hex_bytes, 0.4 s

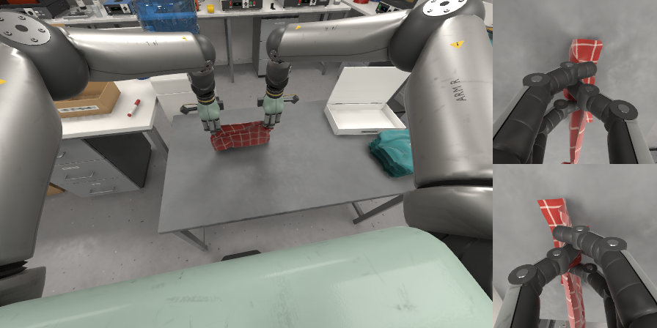R 96 479 546, -1 100 9, 17 9 -98, 0, tips 0 -5 143, 23 -12 140, 0 12 148, -23 -4 143. L -136 477 508, -1 100 9, -15 -9 98, 0, tips 0 1 142, 23 12 141, 0 -14 149, -23 5 143. Base. Head -10 55. Camera 1427, 0 82 57, 100 0 0

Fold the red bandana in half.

7FF9B793D66C80B808FF38008008008008008008008008008008008007FD64193D98B8037F9FFC800800800800800800800800800800800800800800800800800
